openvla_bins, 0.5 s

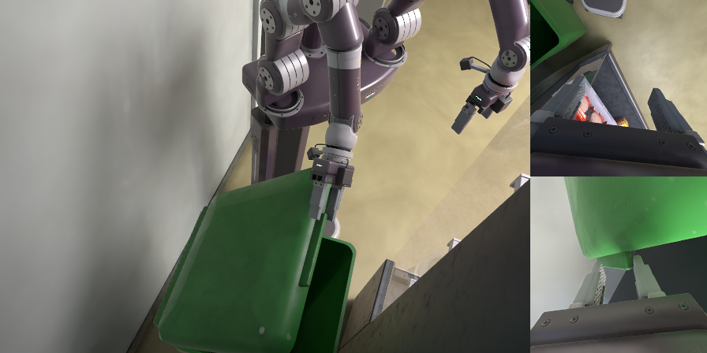R 131 86 960, -22 97 6, 74 12 66, 43. L 538 -148 1091, -4 53 85, 85 -43 31, 94. Camera 2113, 4 -53 -85

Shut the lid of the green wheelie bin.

181 185 175 137 86 113 136 128 128 128 128 128 128 255
